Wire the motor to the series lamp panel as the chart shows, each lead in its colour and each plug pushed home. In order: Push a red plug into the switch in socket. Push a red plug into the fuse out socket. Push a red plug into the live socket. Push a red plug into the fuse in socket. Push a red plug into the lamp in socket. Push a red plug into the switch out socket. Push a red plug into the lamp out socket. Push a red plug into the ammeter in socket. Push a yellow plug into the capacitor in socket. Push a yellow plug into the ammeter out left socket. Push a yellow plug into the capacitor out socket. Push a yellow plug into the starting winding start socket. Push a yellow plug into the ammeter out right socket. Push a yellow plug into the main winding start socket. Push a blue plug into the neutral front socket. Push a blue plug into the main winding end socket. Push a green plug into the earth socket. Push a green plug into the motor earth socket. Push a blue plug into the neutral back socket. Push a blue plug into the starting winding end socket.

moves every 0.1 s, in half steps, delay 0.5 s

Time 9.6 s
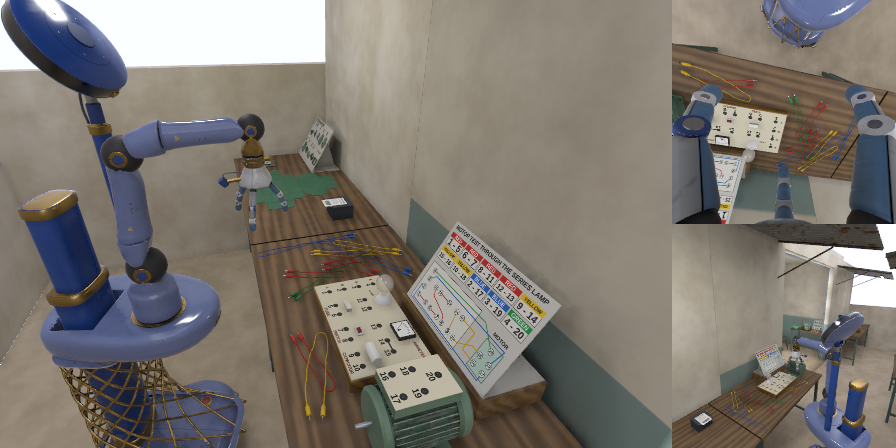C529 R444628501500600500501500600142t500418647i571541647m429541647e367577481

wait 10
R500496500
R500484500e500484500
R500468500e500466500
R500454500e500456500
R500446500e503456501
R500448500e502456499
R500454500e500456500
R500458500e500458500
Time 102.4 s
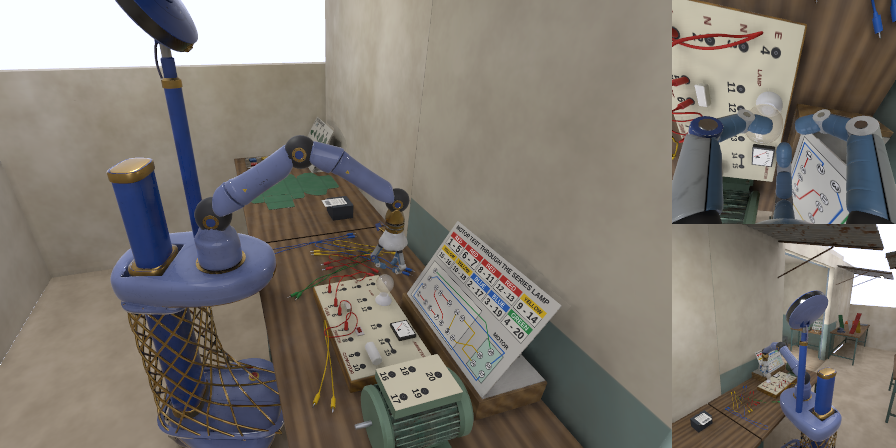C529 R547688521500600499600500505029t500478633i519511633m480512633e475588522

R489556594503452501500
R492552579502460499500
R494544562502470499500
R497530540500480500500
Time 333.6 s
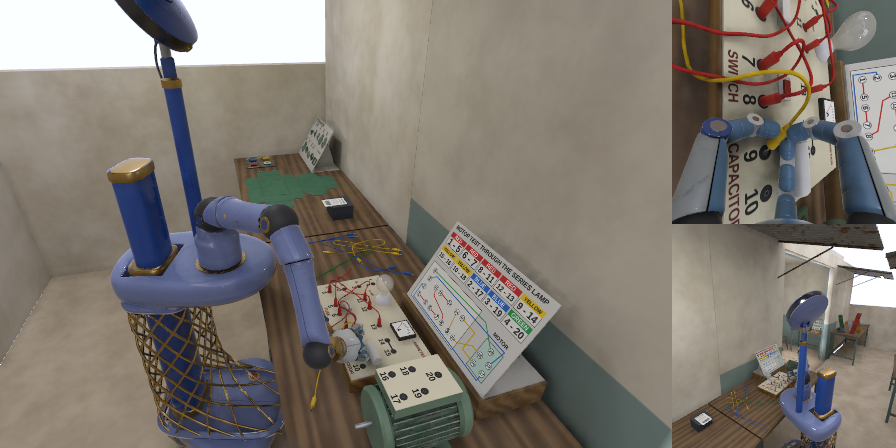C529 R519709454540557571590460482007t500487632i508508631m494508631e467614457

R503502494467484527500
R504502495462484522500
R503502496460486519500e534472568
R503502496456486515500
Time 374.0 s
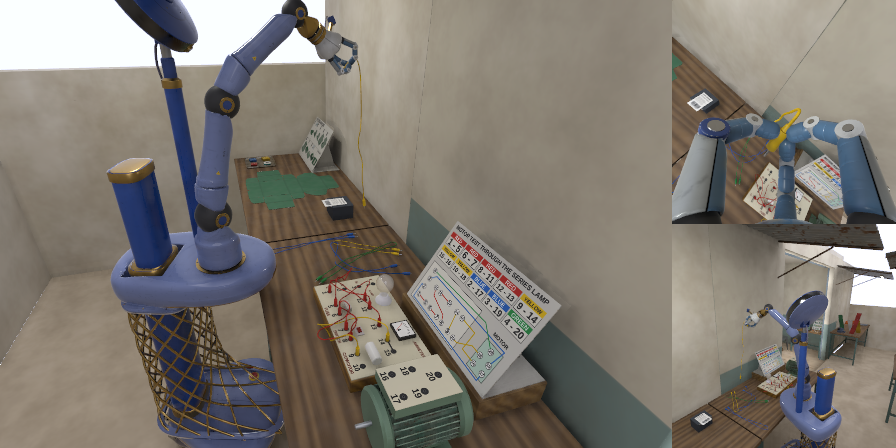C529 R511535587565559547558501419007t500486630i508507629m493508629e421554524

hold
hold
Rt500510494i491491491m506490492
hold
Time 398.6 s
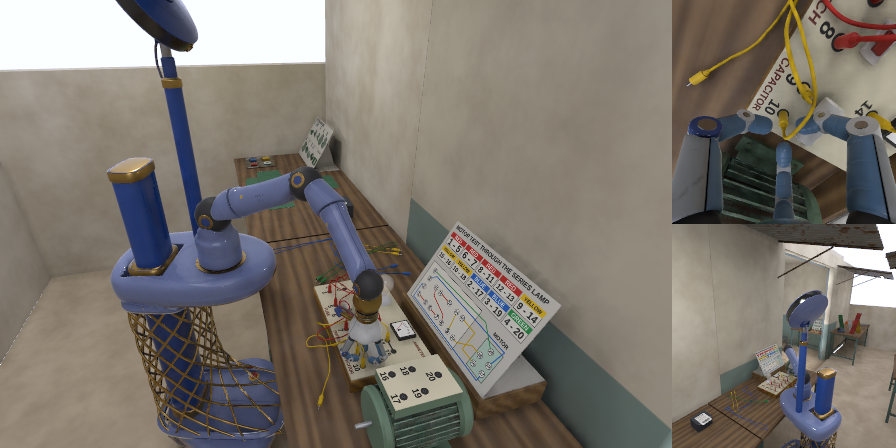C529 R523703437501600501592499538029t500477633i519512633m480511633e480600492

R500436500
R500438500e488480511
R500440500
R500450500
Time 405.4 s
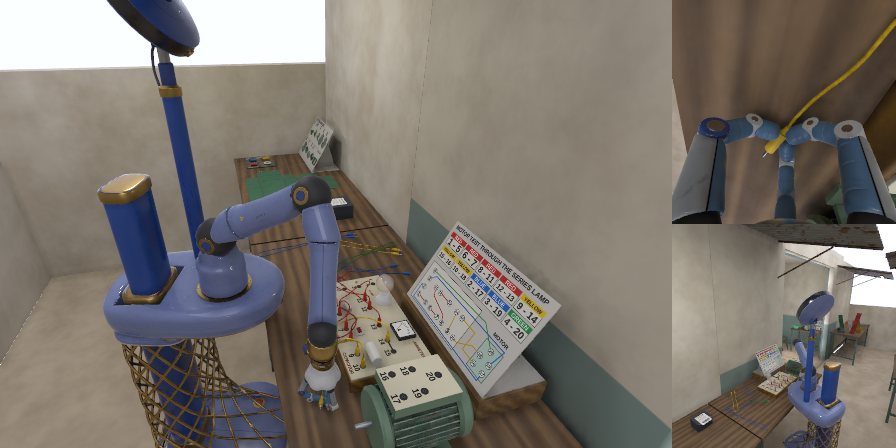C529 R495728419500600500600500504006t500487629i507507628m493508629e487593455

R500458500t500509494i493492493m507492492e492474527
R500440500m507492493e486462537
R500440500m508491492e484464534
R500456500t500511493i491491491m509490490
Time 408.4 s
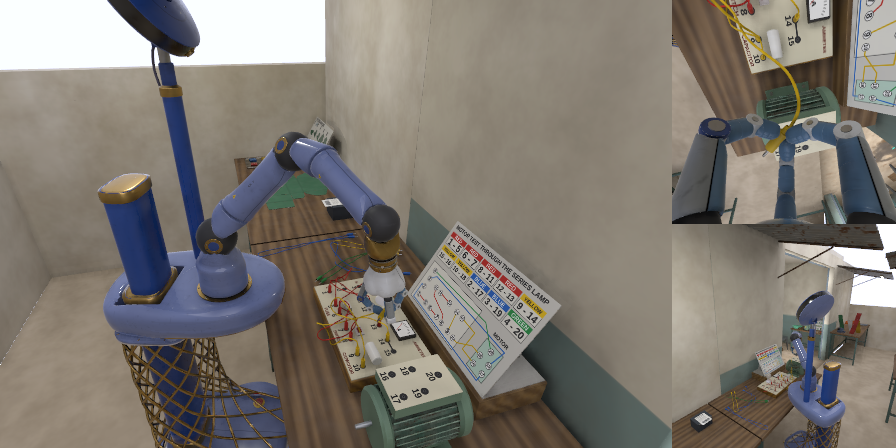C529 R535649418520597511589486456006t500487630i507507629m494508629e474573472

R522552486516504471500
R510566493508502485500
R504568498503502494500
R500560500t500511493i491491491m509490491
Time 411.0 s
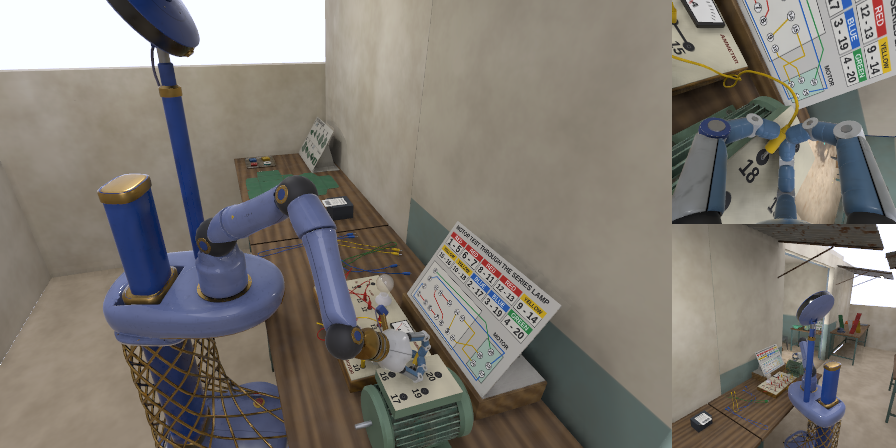C529 R553672408573558538565459436006t500486631i507507629m494508629e480589445

R496502497
R491500496
R486498494503498501500e503504496
R482496492506496503500
R482496487510492510500
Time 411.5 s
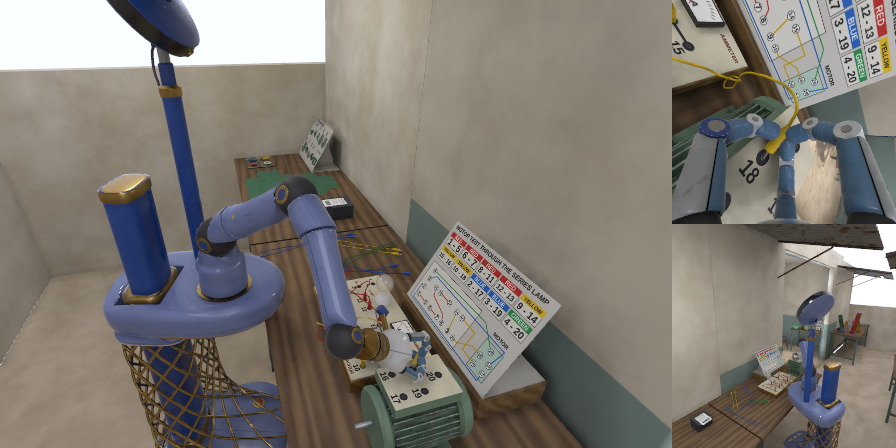C529 R553672408573558537565459436006t500487630i507507629m494507629e480589445

R480494484513490520500t500512492i489491489m508489489
R484498483508490532500
R490500485500490538500t500511493i489492490m506489490
R493500488492492545500
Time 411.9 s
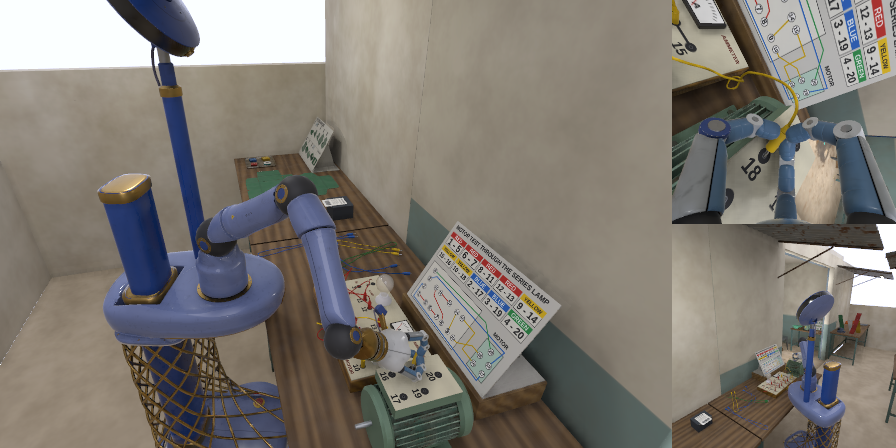C529 R552672408572558538566460436006t500487630i507507629m494508630e480589445

R496500488485492549500
R498500492478494548500i487492490m504487491
R501502493472496545500t500512492
R501502493467498540500
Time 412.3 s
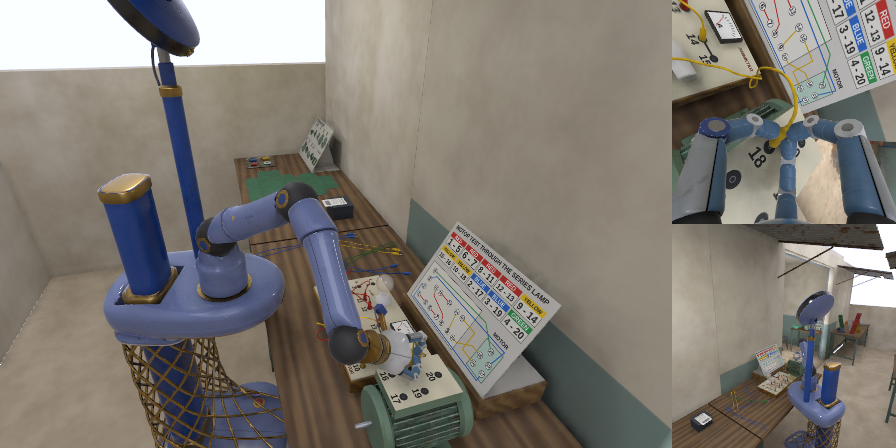C529 R549670407558566548576476440007t500486631i509506629m496508630e482593442

R500504496463498538500
R499504494459500533500t500513491i487494492m503486492e530516556
R500504491458500527500
R498504492465500519500t500514490i486494491m503485492
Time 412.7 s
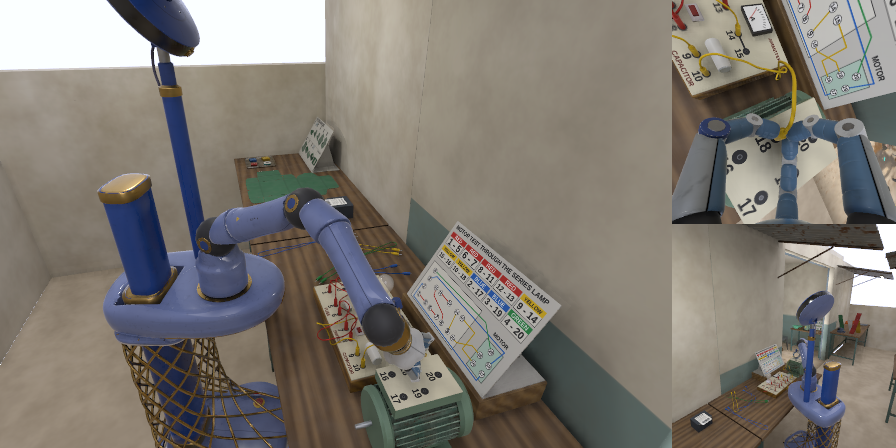C529 R548670405531586541584496445007t500486631i509505628m497509629e487597447

R497504490474500511500
R496506493486500508500
R498506496i490494491m507489490
Rt500511494i490496494m509490492
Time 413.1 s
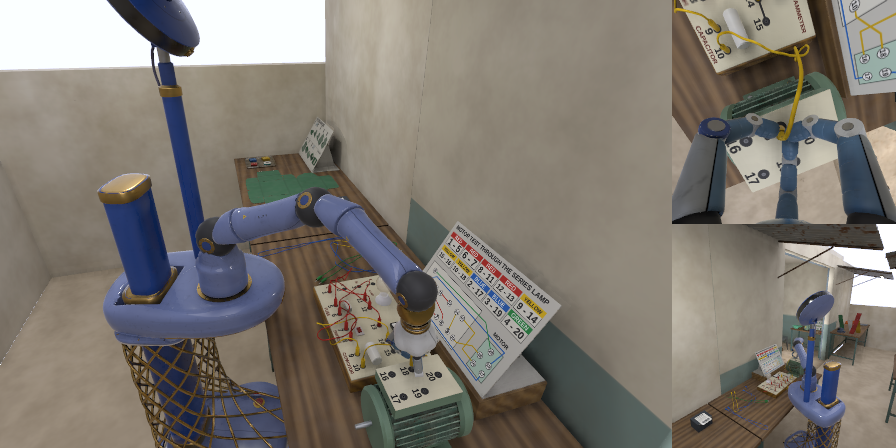C529 R548671404508599515584502446006t500486631i509505628m497509628e492600457

Rt500508498i492497495m508491494
Rt500497505i504504506m495499505
Rt500497504m495500504
Ri503504503m496499502
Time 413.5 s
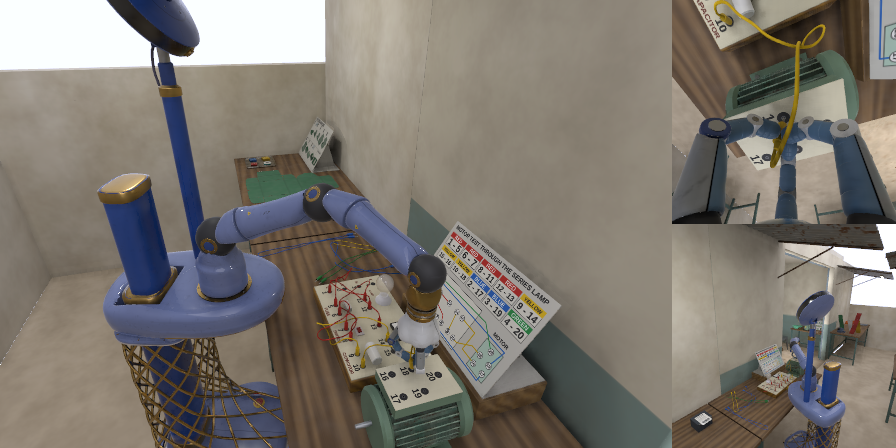C529 R547671402500600500584500446000t500491628i505501627m496507628e494601462

Rm498500501
hold
Rm499500500
hold
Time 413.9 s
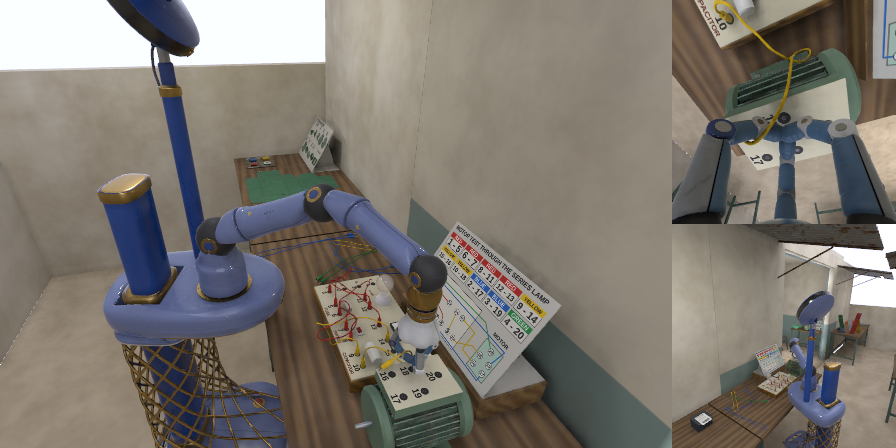C529 R547672402500600500584500446001t500490632i507503631m494506631e494601462

hold
R500496500
R500492500
R496488502
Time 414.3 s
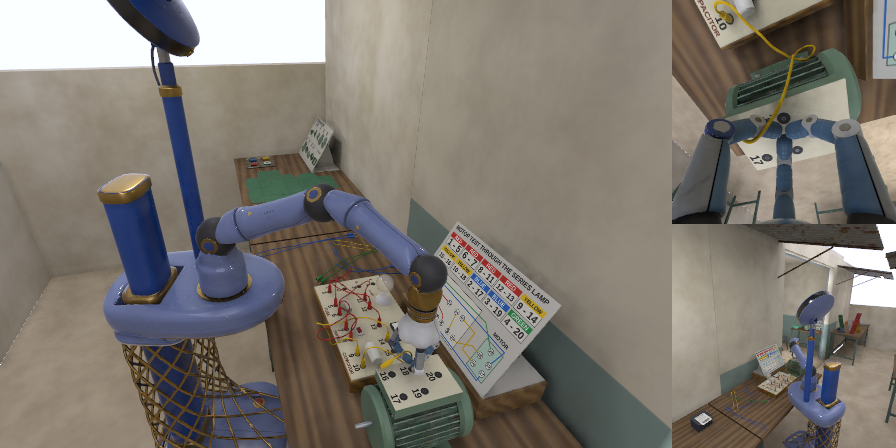C529 R547672402500600500584500446005t500489633i509505633m491506633e494601462

R491484505500498500500
R482480512500494500500
R470480516500490500500
R458484523500486500500
R447488528500484500500e480456547
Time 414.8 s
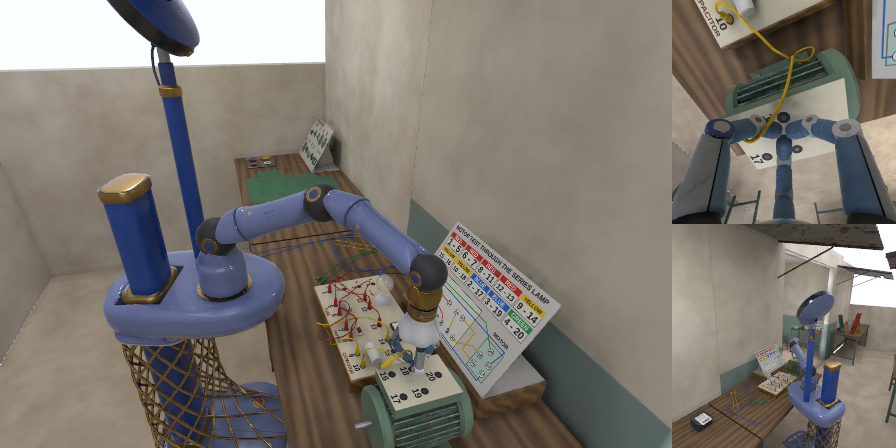C529 R547670402500600500584500446006t500489633i509505633m491506633e493600462

R436494534500480500500
R429504538501476502500
R425514538501472502500
R426520535499472503500
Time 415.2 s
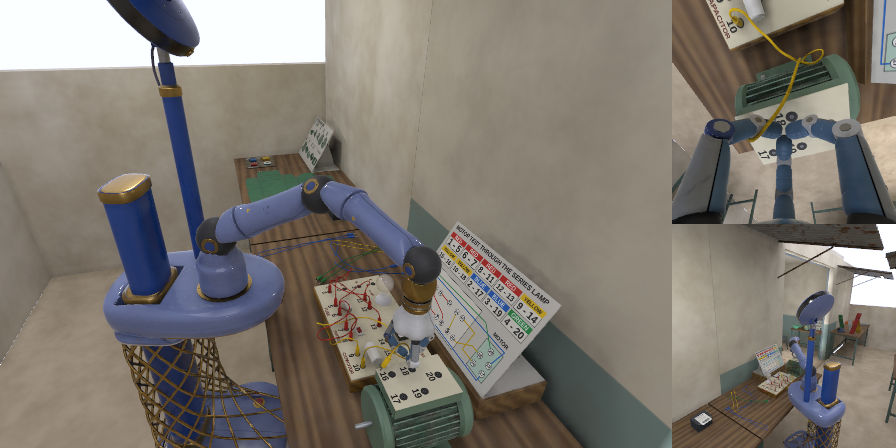C529 R542667405500600500587500451006t500489633i509505633m491506633e490593468

R429528533499470503500e469466528
R428536531501468502500e473472521
R431542528501468502500e474474511
R433546527499468503500
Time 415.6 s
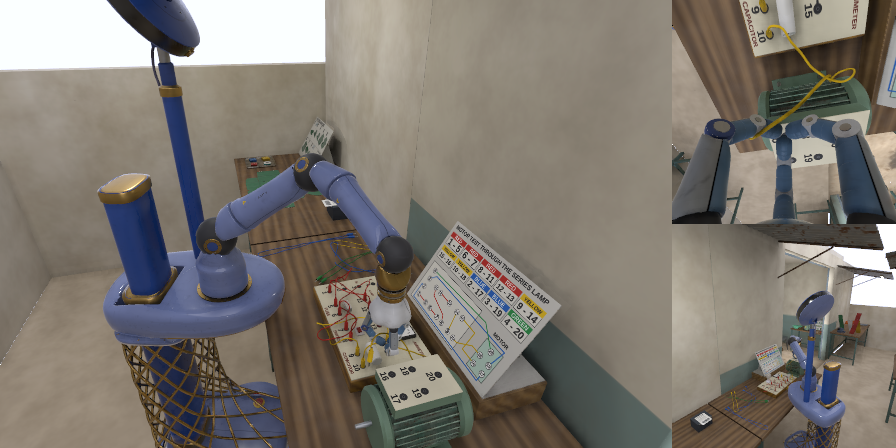C529 R529667412501600500594499466006t500489633i509505633m491506632e483582478

R434552526499466503500
R439554526501466502500
R448558521501468502500
R456562519501468502500
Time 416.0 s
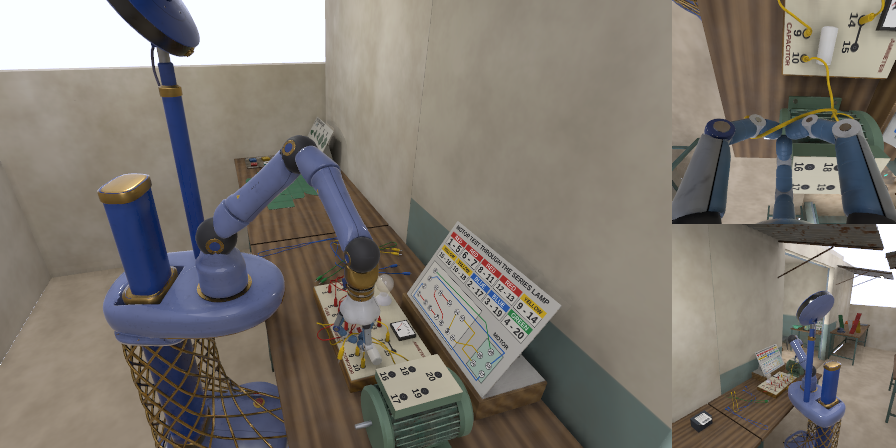C529 R513674419501600500599499488006t500489633i509506633m491506632e476575482

R466566516500470500500e513512477
R474570514500472500500
R482572514500476500500
R491568514500480500500
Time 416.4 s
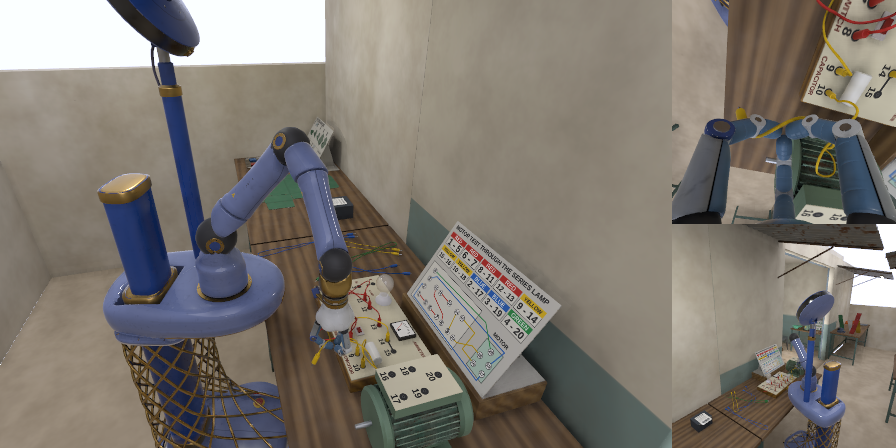C529 R500685424501600500599499513006t500489633i509506632m491506632e473571480

R494562514500484500500
R497554515500488500500
R497546515
R499538514500496500500
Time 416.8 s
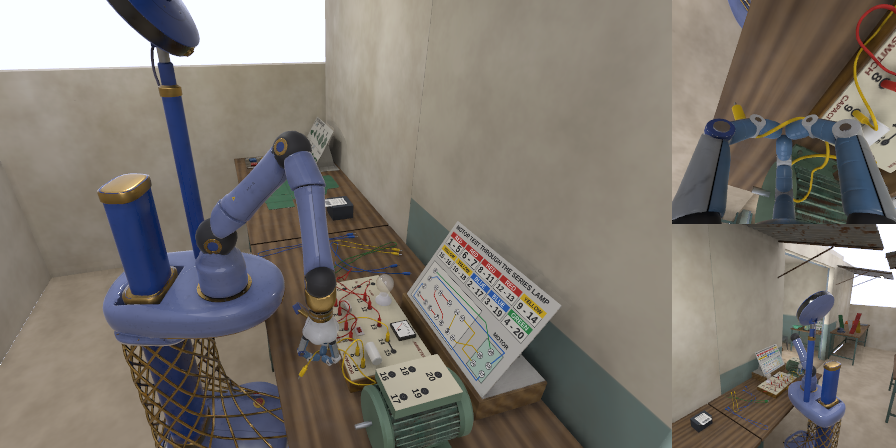C529 R493700428500600500594500534006t500489633i509506633m491506632e477575474

R499528512
R498522510499498498500e509512491
R499514507e505508493
R500508504
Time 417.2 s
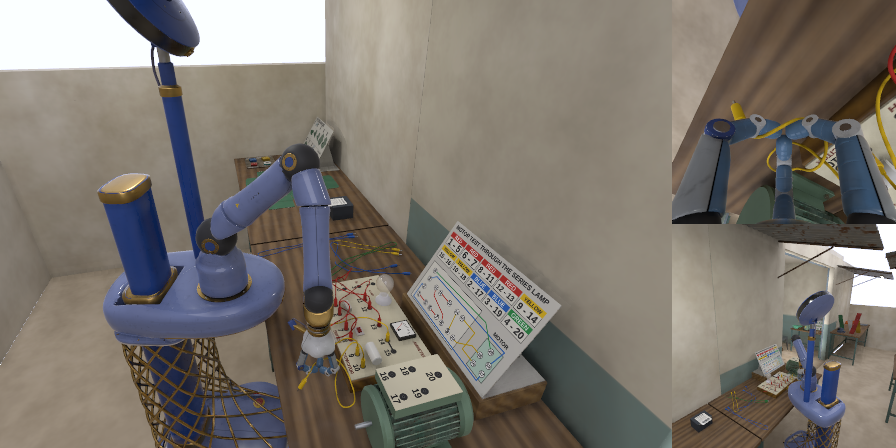C529 R492713431499600500590500544006t500489633i509506633m491506632e481580468

R499504503
hold
hold
hold
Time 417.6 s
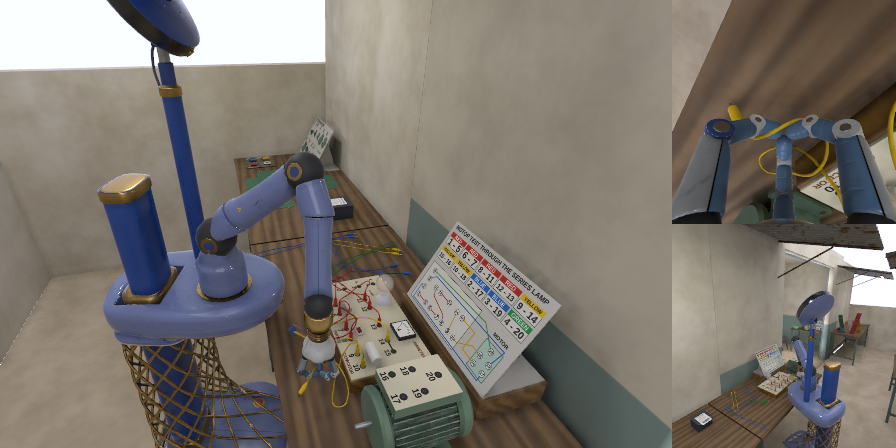C529 R492719433500600500589500546006t500489633i509506633m491506632e483583466

hold
R503500496t500495500i505503500m495503500
R505500493t500489500i510505500m490505500
R508500489t500483501i515508500m486508500
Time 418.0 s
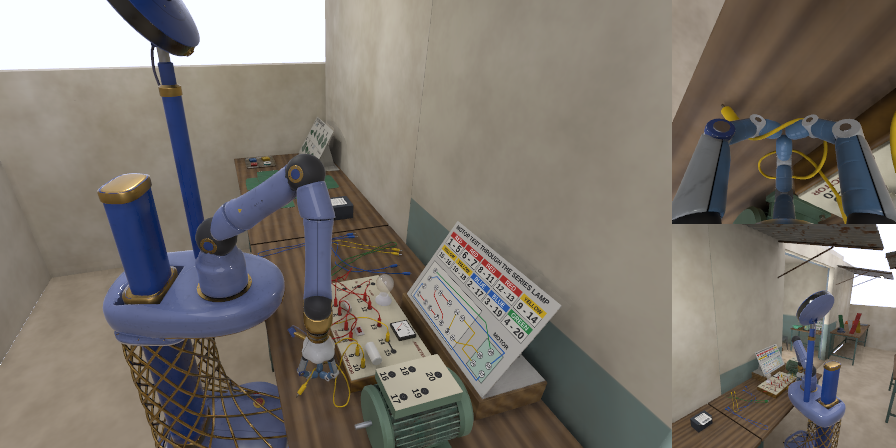C529 R492720434500600500589500546006t500489633i509506633m491506632e483583465

R510498488t500478501i520511502m485509502
R511498487t500477505i524514508m484509508
R510500485t500474510i525515512m486508512
R509500486t500481509i522513511m490506510
R507500492t500496506i507504506
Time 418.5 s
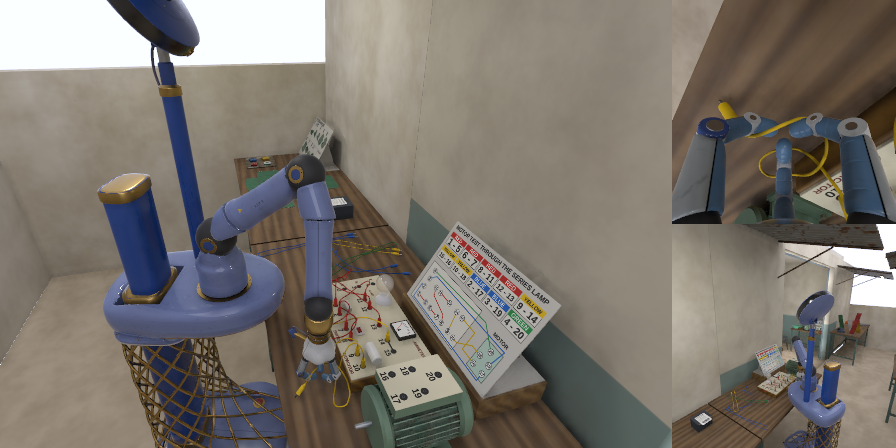C529 R492720432500600500589500546026t500478633i517510632m482510632e484584465

Rt500508503i493496502
Rt500510501i489494500
hold
Ri496498499
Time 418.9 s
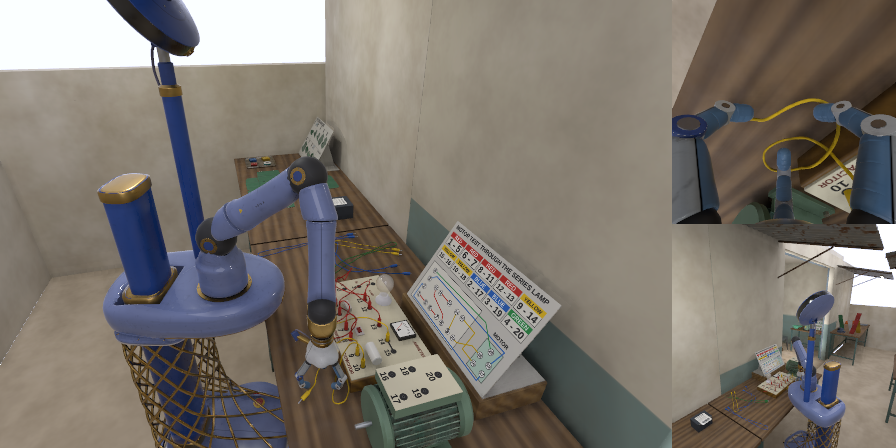C529 R495720429500600500589500546083t500447643i546527644m464521644e485585465

Ri498499500
hold
hold
hold
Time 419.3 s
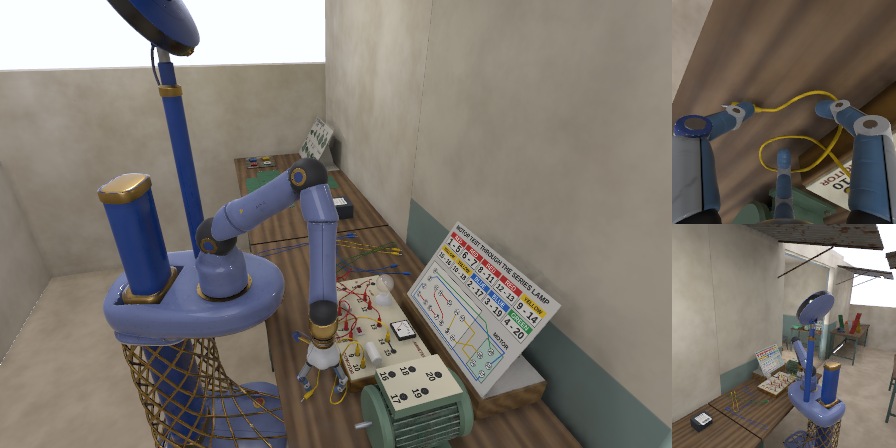C529 R495720429500600500589500546073t500456646i540523646m462522645e485585465

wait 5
R500498500
R500488500
R500476500
R499464498
R500456500
R500460500501500502500
R500472500
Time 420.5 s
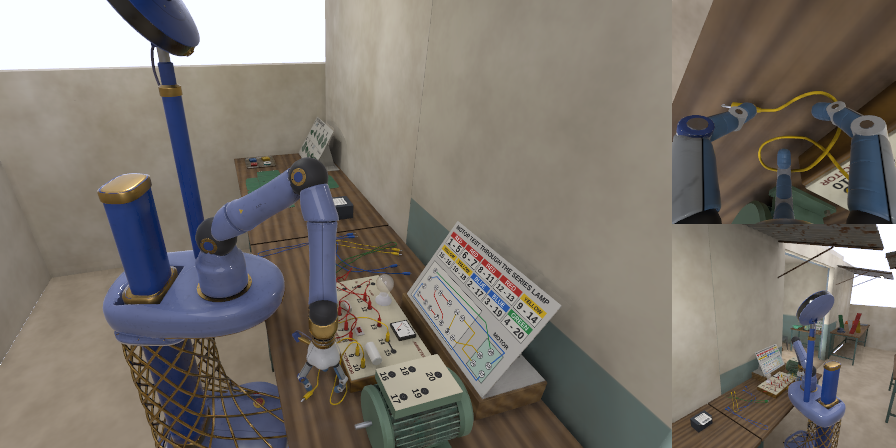C529 R495720429500600500589500546071t500457646i538522646m462522645e485585465

R500484500
R500494500
hold
hold
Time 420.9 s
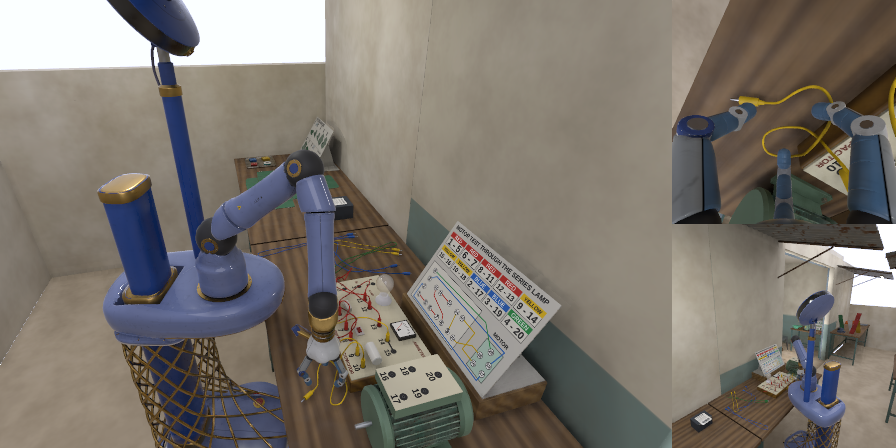C529 R495712429500600500589500546071t500457646i538522646m462522645e481580470

hold
R496500497500506500500t500505494i495497493m505497493
R493502495500518500500t500509490i490494487m510494487
R487504489500534500500t500511488i490494488m510494489e507508501
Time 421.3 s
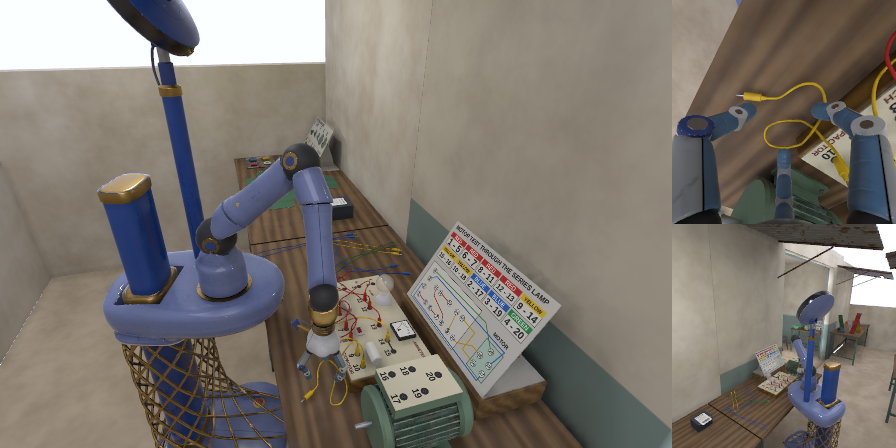C529 R495709429500600500589500546071t500457646i538522646m462522645e480578471

R483506484500548500500t500510492i491495493m510494493e509512500
R478508480500558500500i491495498m509495498e509512495
R474510477499568498500t500504499i495497500m505497500e511514492
R473510476499570498500t500503500i496498500m504498500
R474510477500568500500t500506500i498499500
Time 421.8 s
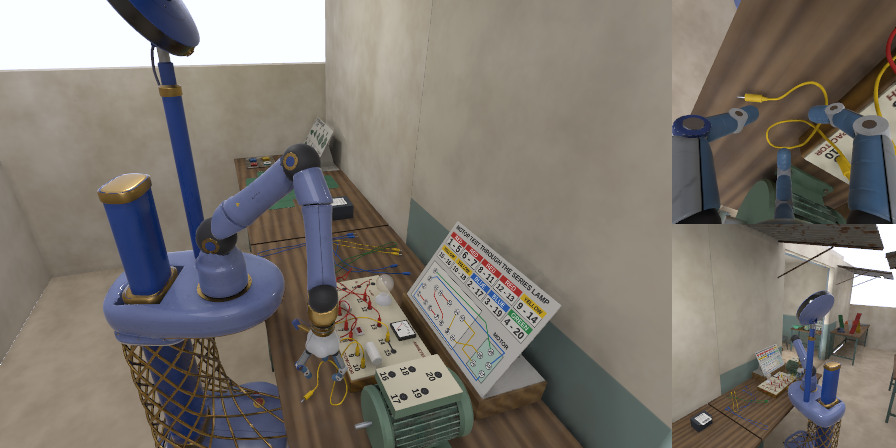C529 R494709428500600500593500537053t500464638i529517637m470517636e481579471

R477514483500558500500t500502498i493496497m507496497
R484516486498544501500t500502500i499499500m501500500
R490514490498526501500t500501499i498499499m502499499
R495510496500512500500t500502501i502501501m497501501
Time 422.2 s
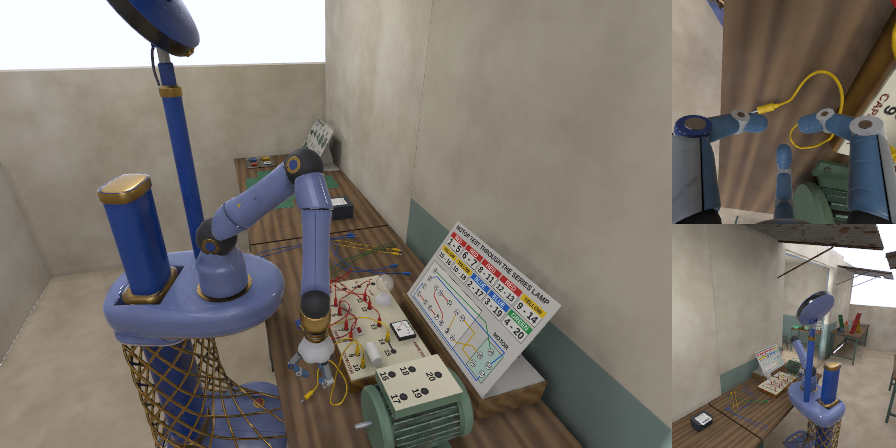C529 R490711424500600500600500500035t500472633i521512633m479512633e483582470

Ri502501501m498501501
R500502500500502500500
R500500500
hold
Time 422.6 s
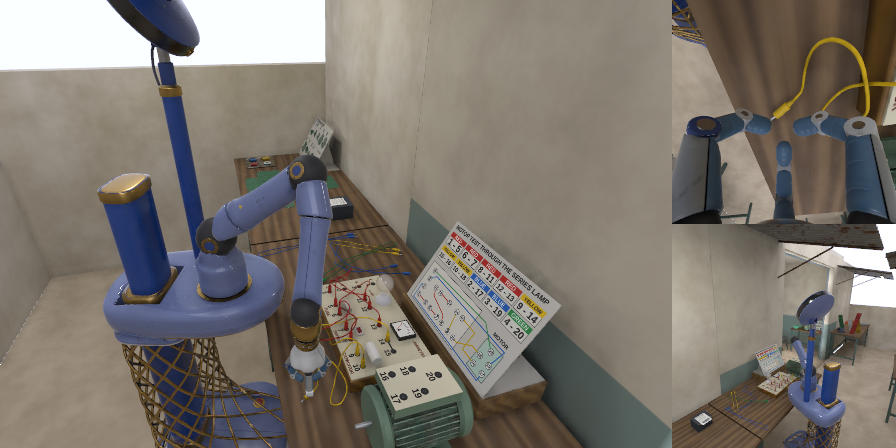C529 R485714420500600500591500458026t500476632i517510631m483510631e485585467

hold
R503510501
R505522504
R508534507e517526493
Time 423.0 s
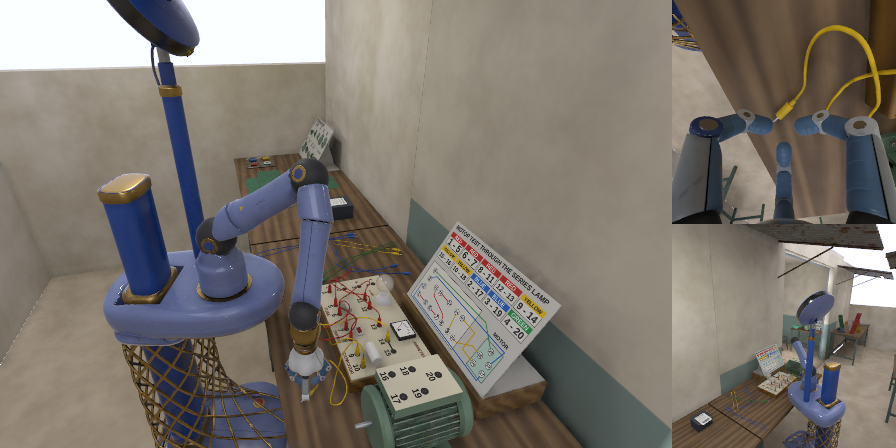C529 R485715420500600500588500452028t500478633i519511633m481511633e486586466

R511540508500498500500e519532492
R510542506e517530489
R506534503e511524487
R501524502
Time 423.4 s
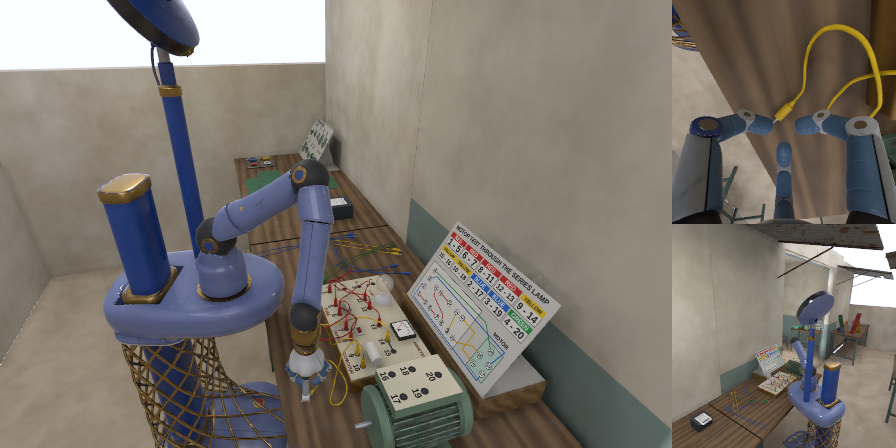C529 R485717420500600500588500452028t500478633i519511633m481511633e486587466

R500514500
R500508500
hold
hold
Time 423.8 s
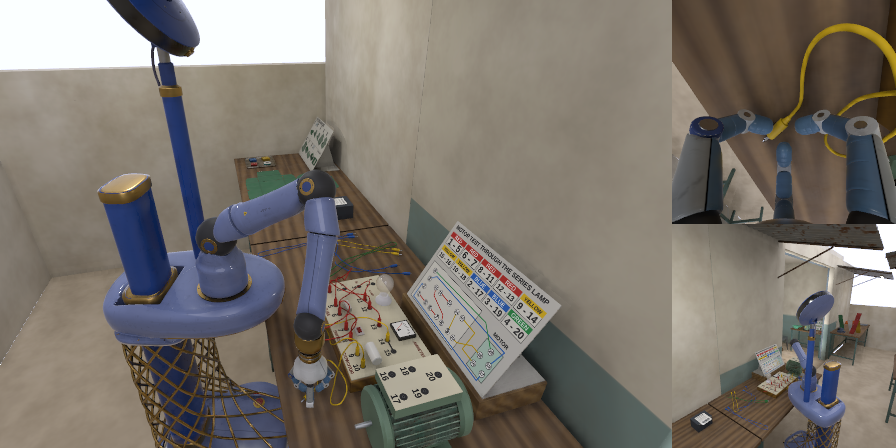C529 R487726421500600500588500453028t500478633i519511633m481511633e490594463

R500504500t500505501i496498501m504497501
Rt500511501i491495501m509495501
Rt500503499i496498498m504497498
Rt500509494i486492491m513492491
Rt500516488i479488481m521488481
Rt500517489i480488482m520488482
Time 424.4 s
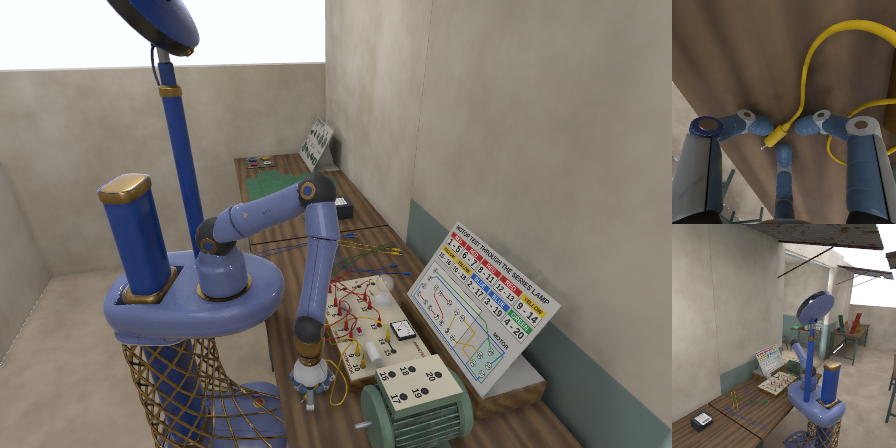C529 R487727421500600500588500453027t500478632i519511632m481511632e490595462

Ri484488486m516488485
R502498499t500513493i488490490m512489489
R500496500t500511494i489491492m509490491
R500494500t500512494m510490491
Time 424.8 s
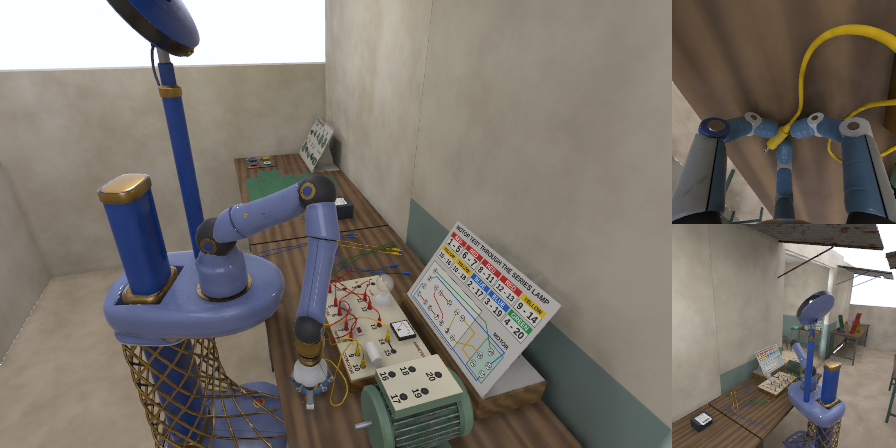C529 R487728421500600500588500453013t500485631i512507630m488507630e490595462

R500488500
R500480500t500511494i490491492m509490491
R500458500i491491492m508491492
R500438500t500510494i492492493m507491492
